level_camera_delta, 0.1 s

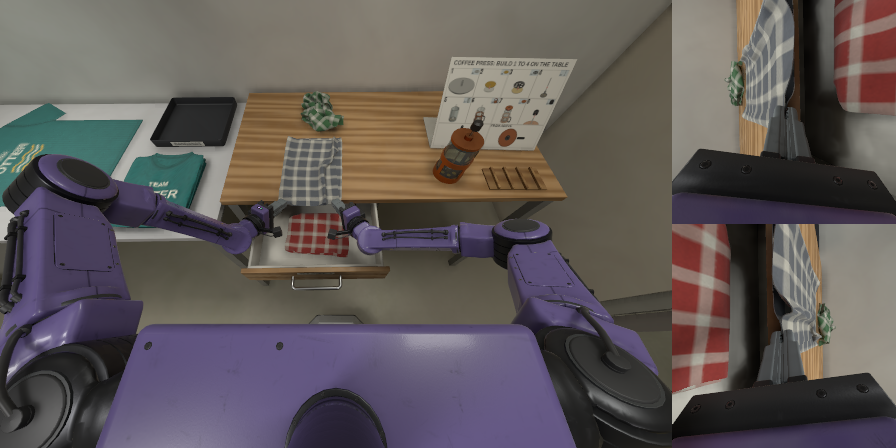R 2 663 433, -48 31 82, -15 -95 27, 3. L -190 662 432, 46 38 81, -18 93 -33, 3. Base. Head 0 62. Camera 1521, 0 88 47, 100 0 0

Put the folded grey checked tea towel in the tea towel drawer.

R500489499490502504497 L499489500492498495501 B500500500
